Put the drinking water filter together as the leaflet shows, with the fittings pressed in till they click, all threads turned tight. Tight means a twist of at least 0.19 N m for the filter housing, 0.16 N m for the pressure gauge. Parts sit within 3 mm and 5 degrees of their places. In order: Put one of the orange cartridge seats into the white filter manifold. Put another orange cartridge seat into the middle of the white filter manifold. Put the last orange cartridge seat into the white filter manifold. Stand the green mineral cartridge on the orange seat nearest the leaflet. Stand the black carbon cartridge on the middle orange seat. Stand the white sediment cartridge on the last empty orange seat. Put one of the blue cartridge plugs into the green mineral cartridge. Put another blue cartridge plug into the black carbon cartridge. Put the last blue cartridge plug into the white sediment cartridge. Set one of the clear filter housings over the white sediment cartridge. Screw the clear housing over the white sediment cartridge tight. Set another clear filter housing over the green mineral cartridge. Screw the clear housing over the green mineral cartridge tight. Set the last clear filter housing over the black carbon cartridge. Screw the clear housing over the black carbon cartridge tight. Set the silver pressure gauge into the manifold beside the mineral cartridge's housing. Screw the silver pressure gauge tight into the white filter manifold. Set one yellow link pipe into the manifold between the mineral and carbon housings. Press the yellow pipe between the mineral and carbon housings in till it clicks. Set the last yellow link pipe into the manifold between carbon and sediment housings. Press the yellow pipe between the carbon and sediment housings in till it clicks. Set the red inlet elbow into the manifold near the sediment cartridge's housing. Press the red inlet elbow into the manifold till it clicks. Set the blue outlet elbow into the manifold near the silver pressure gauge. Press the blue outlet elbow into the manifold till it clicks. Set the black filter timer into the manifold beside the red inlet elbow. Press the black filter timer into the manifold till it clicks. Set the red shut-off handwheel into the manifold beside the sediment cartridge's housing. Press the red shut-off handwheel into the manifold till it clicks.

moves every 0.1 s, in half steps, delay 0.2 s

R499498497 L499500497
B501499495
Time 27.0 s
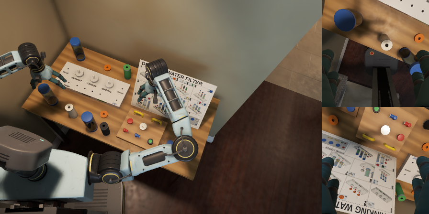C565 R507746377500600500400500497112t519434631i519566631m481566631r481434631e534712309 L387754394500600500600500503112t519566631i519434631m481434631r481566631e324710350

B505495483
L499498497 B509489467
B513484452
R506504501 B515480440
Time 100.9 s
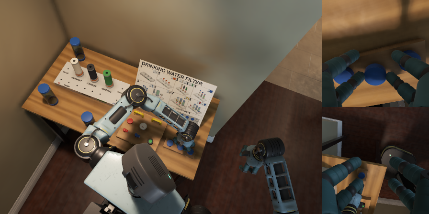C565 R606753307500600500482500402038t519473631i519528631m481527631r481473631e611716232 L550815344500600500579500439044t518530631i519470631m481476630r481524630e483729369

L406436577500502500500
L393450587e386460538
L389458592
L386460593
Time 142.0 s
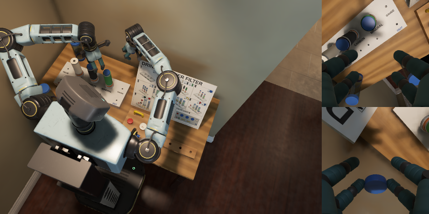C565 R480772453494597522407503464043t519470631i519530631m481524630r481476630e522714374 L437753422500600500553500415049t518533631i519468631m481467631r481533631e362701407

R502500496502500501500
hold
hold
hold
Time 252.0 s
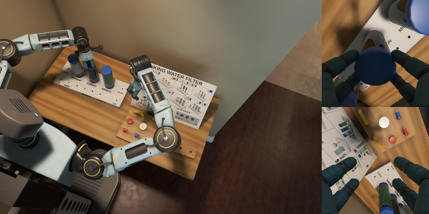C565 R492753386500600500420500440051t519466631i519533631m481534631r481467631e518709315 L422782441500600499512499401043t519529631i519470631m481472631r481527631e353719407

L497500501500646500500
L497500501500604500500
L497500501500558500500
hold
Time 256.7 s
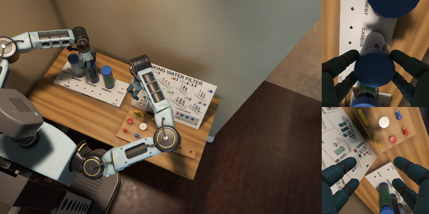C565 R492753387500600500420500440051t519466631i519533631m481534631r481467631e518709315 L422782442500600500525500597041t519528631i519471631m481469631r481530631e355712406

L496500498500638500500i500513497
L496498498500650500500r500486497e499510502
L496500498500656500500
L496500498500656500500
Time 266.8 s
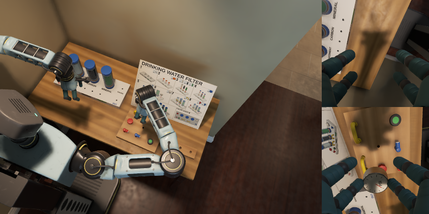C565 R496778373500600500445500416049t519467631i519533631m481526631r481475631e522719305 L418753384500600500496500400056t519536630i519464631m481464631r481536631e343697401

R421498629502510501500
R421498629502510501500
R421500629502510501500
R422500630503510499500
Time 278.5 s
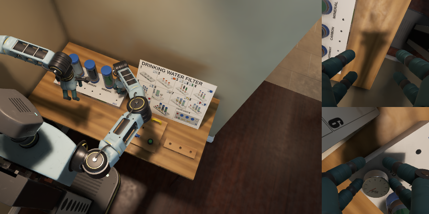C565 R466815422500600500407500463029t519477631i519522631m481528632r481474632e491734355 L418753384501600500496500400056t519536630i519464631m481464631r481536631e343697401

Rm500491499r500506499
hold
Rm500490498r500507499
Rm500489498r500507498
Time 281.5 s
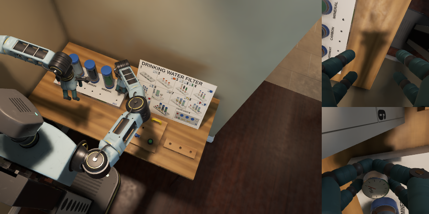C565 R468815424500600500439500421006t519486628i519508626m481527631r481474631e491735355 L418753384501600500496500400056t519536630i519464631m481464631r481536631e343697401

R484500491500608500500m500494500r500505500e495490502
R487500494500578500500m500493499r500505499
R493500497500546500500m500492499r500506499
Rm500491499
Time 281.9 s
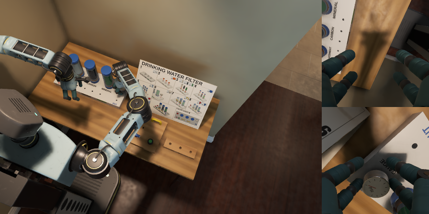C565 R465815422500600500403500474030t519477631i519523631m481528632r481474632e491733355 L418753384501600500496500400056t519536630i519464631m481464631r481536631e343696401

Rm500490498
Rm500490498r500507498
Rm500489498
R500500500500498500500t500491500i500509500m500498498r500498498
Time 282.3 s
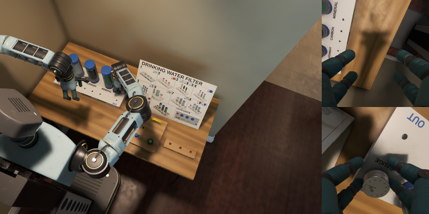C565 R465815422500600500402500482031t519477631i519524631m481527632r481474632e491733355 L417753384501600500496500400056t519536630i519464631m481464631r481536631e343696401

Rm500499498r500497498
R504500502500478500500t500493500i500507500m500500498r500496499
R510498502500442500500m500500499r500496500
R514498504500408500500m500501499
R517498507500388500500
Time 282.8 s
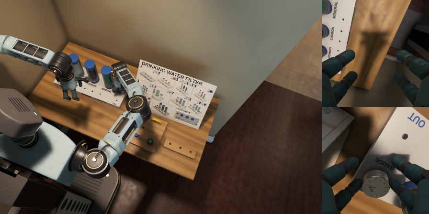C565 R465815422500600500403500476046t519468631i519531631m481529631r481471630e491733355 L417753384501600500496500400056t519536630i519464631m481464631r481536631e343696401

R513498510500380500500m500501500
R512500512501378498500m500502501
R509500510501396498500m500502501
R506498507501434498500
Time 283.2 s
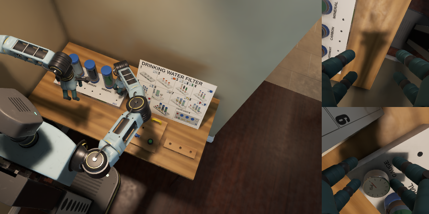C565 R467815424499600500434499425047t519468631i519531631m481530630r481469631e491735355 L418753384501600500496500400056t519536630i519464631m481464631r481536631e343696401

hold
R501498498500490500500
hold
hold
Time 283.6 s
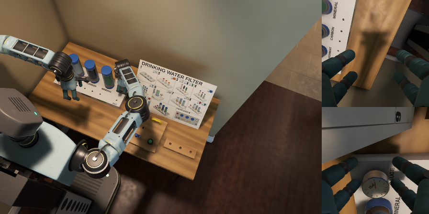C565 R469815425500600500466500406047t519468631i519531631m481532631r481469631e490735355 L417753384501600500496500400056t519536630i519464631m481464631r481536631e343696401

hold
Rt500505500i500495500m500495500r500504500
hold
Rt500505500i500495500m500495500r500504500
Rt500505500i500495500m500495500r500504500
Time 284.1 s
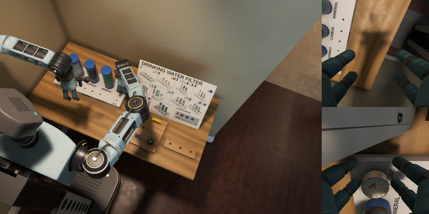C565 R469815425500600500466500406041t519471631i519529631m481529631r481471631e490735355 L417753384501600500496500400056t519536630i519464631m481464631r481536631e343696401

R497498497500510500500t500501500i500499500m500499500r500501500
R496498494500526500500t500508498i500487496m500487497r500513497
R495498491500554500500t500516494i500473489m500472489r500527490
R492498488500580500500t500522491i500466483m500463483r500537484
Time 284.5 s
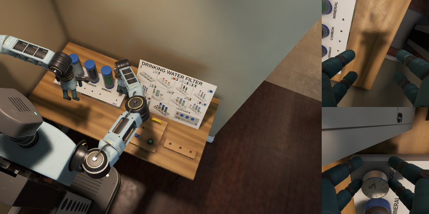C565 R468815425500600500463500407034t519475631i519525631m481527631r481472631e490735355 L417753384501600500496500400056t519536630i519464631m481464631r481536631e343696401

R488498486500600500500t500513495i500479490m500468486r500531487
R486498487500608500500t500487505i500519508m500498500r500502501
R483498488500612500500t500486506i500522509r500502501
R484498491502608501500m500496501r500503501
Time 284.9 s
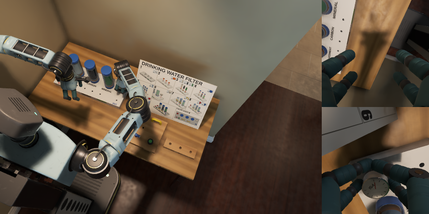C565 R467815423500600500423500437000t519488627i519503623m481526631r481474631e491735355 L418753384501600500496500400056t519536630i519464631m481464631r481536631e343696401

R487500494500580500500m500495500
Rm500493499r500505500
R496500498500518500500m500492499
Rm500492498r500506499
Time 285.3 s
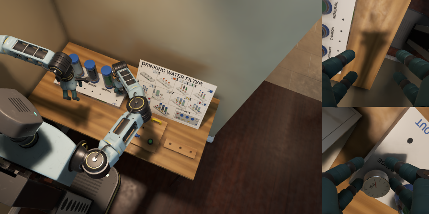C565 R465815422500600500402500480030t519477631i519523631m481528632r481474632e491734354 L417753384501600500496500400056t519536630i519464631m481464631r481536631e343696401

Rm500491498
Rm500490498
Rt500491500i500509501m500499499r500497499
R501500498500498500500i500509500m500500498r500496498
R504500500500478500500m500501498r500495498
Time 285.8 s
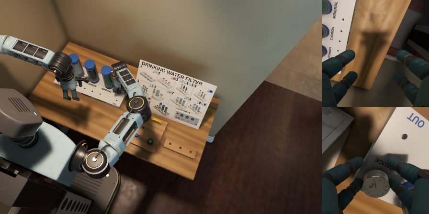C565 R465815422500600500402500482033t519475631i519524631m481527632r481474632e491734354 L417753384501600500496500400056t519536630i519464631m481464631r481536631e343696401

R510500502500442500500m500501499
R513498506500408500500m500501499r500497500
R515498506500388500500m500501500
R513498510500380500500m500501500r500499501
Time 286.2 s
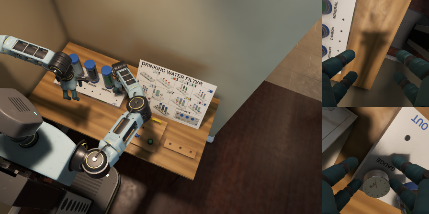C565 R466815422499600500409500459047t519468631i519532631m481530630r481469630e492734354 L417753384501600500496500400056t519536630i519464631m481464631r481536631e343696401

R512500512501378498500m500502501
R509500510501396498500
R504500506501434498500
R501498503500468500500
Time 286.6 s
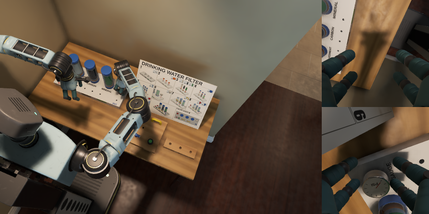C565 R468815424500600500453500412048t519468631i519532631m481531631r481468631e490736355 L418753384501600500496500400056t519536630i519464631m481464631r481536631e343696401

hold
hold
hold
hold
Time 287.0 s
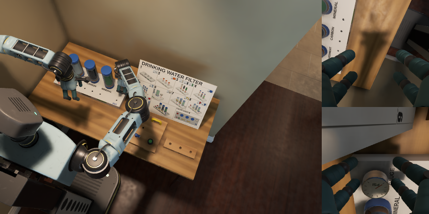C565 R468815425500600500466500406048t519468631i519532631m481532631r481468631e490736355 L417753384501600500496500400056t519536630i519464631m481464631r481536631e343696401

Rt500505500i500495500m500495500r500505500
hold
Rt500505500m500495500r500505500
Rt500505500i500495500m500495500r500505500
R500498496500510500500t500503499i500495499m500495499r500505499
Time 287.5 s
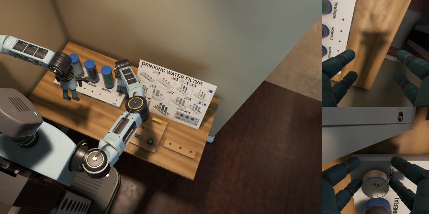C565 R468815425499600500466500406039t519473631i519528631m481528631r481472631e490736355 L417753384501600500496500400056t519536630i519464631m481464631r481536631e343696401

R499498493500526500500t500513496i500480494m500479493r500521493
R496498489500554500500t500522491i500467485m500465484r500535484e502492501
R493498486500582500500t500521491i500469484m500463482r500537482
R488498486500600500500t500491504i500513505m500498501r500502501
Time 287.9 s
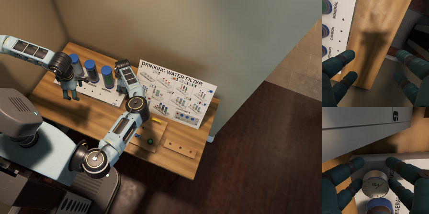C565 R468815424499600500455499411009t519486627i519511626m481525631r481474631e490736355 L417753384501600500496500400056t519536630i519464631m481464631r481536631e343696401

R487498486500608500500t500485506i500521509r500502501
R483498488500612500500m500497500r500503501
R482500490500608500500m500495500r500504500
R487500494500578500500m500494499r500505499
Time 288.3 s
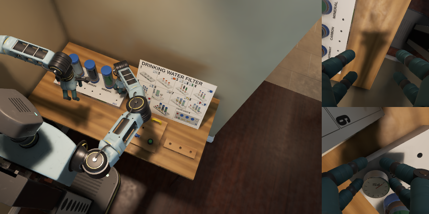C565 R466815422500600500410500456027t519477631i519521631m481527632r481474632e491734354 L417753384501600500496500400056t519536630i519464631m481464631r481536631e343697401

R493500497500544500500m500493499r500506499
Rm500492499
Rr500506499
Rm500491498r500507499
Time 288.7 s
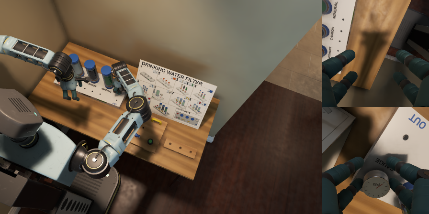C565 R465815422500600500402500482030t519477631i519523631m481527632r481474632e491734355 L417753384501600500496500400056t519536630i519464631m481464631r481536631e343697401

Rm500490498
Rt500491500i500509500m500499498r500498499
R500500500500498500500m500500498r500497498
R504500500500478500500m500501498r500496498
R508498501500442500500m500501499r500496499
R514498504501408498500r500496500
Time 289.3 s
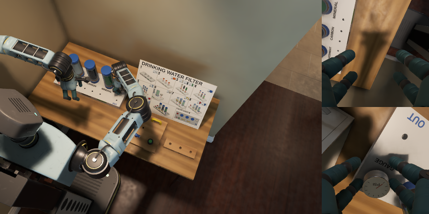C565 R465815422500600500402500479046t519469631i519530631m481529631r481472630e491734355 L417753384501600500496500400056t519536630i519464631m481464631r481536631e343697401

R515498506501388498500m500501500
R515498511500380500500m500502500
R512498512500378500500m500502501r500499501
R509500510500398500500m500502501
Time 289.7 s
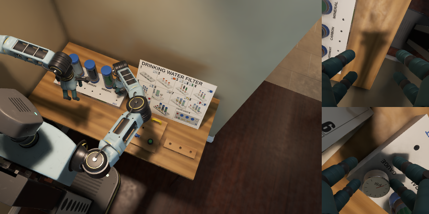C565 R467815423500600500422500437048t519468631i519532631m481530630r481468630e491735355 L417753384501600500496500400056t519536630i519464631m481464631r481536631e343697401

R504500506500434500500
hold
hold
R501498498
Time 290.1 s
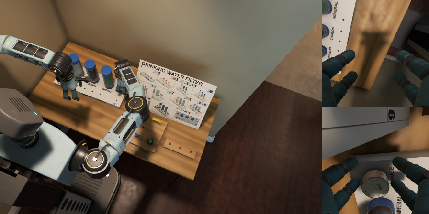C565 R468815425499600500463499407048t519468631i519532631m481532631r481468631e490736355 L417753384501600500496500400056t519536630i519464631m481464631r481536631e343697401

hold
hold
Rt500505500i500495500m500495500r500505500
R499498497
Ri500495500m500495500r500505500
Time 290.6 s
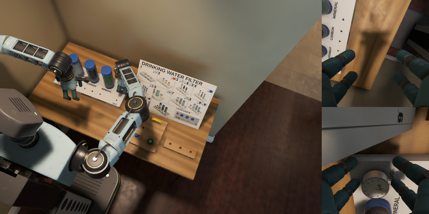C565 R469815425499600500466499406046t519469631i519531631m481531631r481468631e490736355 L417753384501600500496500400056t519536630i519464631m481464631r481536631e343697401

Rt500505500i500495500m500495500r500505500
R497498497501510498500t500503500i500495499m500494499r500506499
R498498495501524498500t500514496i500478493m500477493r500523493
R496498489500554500500t500523490i500464482m500462482r500538482
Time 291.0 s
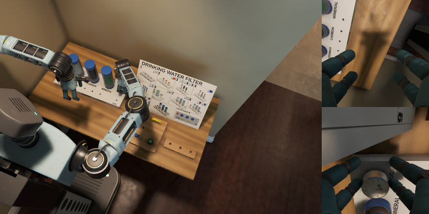C565 R468815425500600500465499406034t519475631i519525631m481527631r481472631e490736355 L417753384501600500496500400056t519536630i519464631m481464631r481536631e343697401

R493498486502580501500t500522490i500466482m500461480r500540480
R488498486502600501500t500491504i500515505m500498500r500503500
R486498487502608501500e502488501
R483498488500612500500t500487505m500497500r500503500
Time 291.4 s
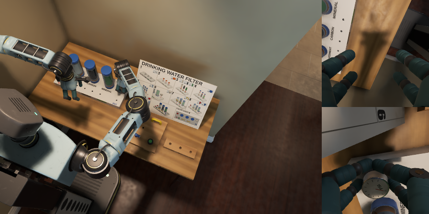C565 R468815423500600500433500426000t519489626i519502623m481526631r481475631e491735354 L417753384501600500496500400056t519536630i519464631m481464631r481536631e343697401

R482500490500608500500m500494500
R487498494500578500500i500504501m500493499r500505499
R493500497500544500500m500492499
Rr500506499
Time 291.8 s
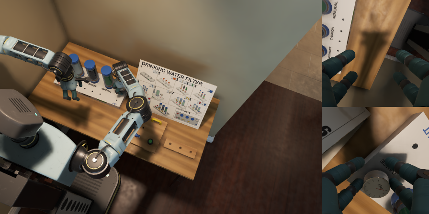C565 R465815422500600500405500469030t519477631i519523631m481528632r481474632e491733355 L417753384501600500496500400056t519536630i519464631m481464631r481536631e343697401

Rm500491498
Rm500490498r500507499
Rm500489498
Rt500491500i500509500m500498498r500498499
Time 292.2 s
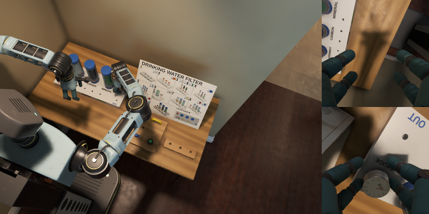C565 R465815422500600500402500482030t519476631i519523631m481527632r481474632e491733355 L417753384501600500496500400056t519536630i519464631m481464631r481536631e343697401

Rm500499498r500496499
R504500500500478500500t500493500m500500498r500496499
R508498501500442500500m500500498r500496499
R514498504500408500500m500501499r500497500
R515498506500388500500
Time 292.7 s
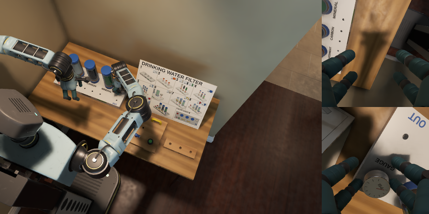C565 R465815422500600500404500471047t519468631i519531631m481529630r481470631e491733355 L417753384501600500496500400056t519536630i519464631m481464631r481536631e343697401

R515498511500380500500m500501500
R512498514500378500500m500502501
R508498512500396500500
R504500506500434500500m500502501
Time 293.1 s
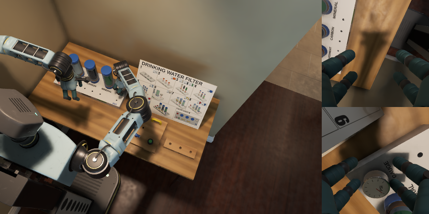C565 R468815424500600500433500425047t519468631i519532631m481530630r481469631e491735355 L418753384501600500496500400056t519536630i519464631m481464631r481536631e343697401

hold
hold
hold
hold
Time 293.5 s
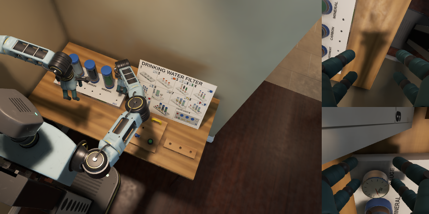C565 R468815425499600500465499406047t519468631i519532631m481532631r481469631e490736355 L417753384501600500496500400056t519536630i519464631m481464631r481536631e343697401

Rt500505500i500495500m500495500r500505500
R501498498501498498500
hold
R499498497500500500500t500505500i500495500m500495500r500505500
